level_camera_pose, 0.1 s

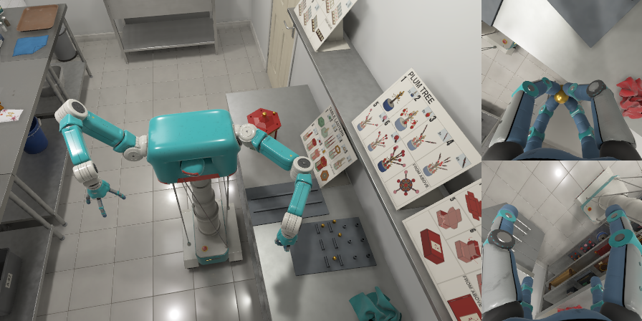R -572 1167 642, 0 100 0, 99 0 16, 126, tips 0 -73 123, 72 0 123, 0 72 123, -72 0 123. L 196 1320 506, -1 100 0, 100 1 8, 9, tips 0 11 121, 12 0 120, 0 -12 121, -11 0 120. Base. Camera 2451, 0 81 59, 100 0 0
R357792411500600500599500516126t500500500i500500500m500500500r500500500 L549830377499600500600501508009t500500500i500500500m500500500r500500500 B500500500

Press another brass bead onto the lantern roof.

R357792410500600500599500516126 L549830377500600500600501508000t500467468i458500448m500543446r542500449 B454500501
